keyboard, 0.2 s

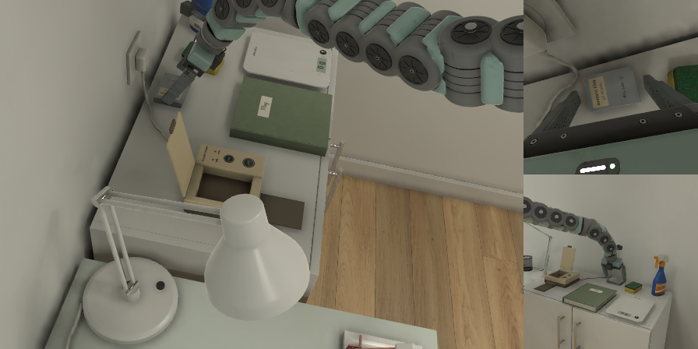R -70 860 998, -46 88 8, 18 0 98, 110. Base. Camera 898, 11 75 65, 99 -15 0

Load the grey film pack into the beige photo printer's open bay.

> a2 f8 w1
